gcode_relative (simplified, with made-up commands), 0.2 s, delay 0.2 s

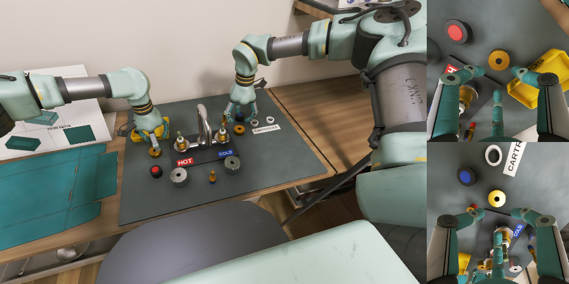R 551 -238 997, 0 0 -100, -97 23 0, 52, tips 0 -34 146, 30 17 146, -29 17 147. L 540 87 958, 0 0 -100, 41 91 0, 53, tips 0 35 147, 30 -17 146, -30 -17 147. Base. Head -14 51. Camera 101 -19 1441, 61 -16 -78, -25 -97 0

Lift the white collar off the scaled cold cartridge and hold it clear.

T1 G91 G1 X-14.3 Y27.0 Z7.6 A-0.4 B-0.1 C-15.9 S52.3
T2 G91 G1 X10.5 Y-18.4 Z7.3 A0.0 B0.1 C-15.7 S53.3
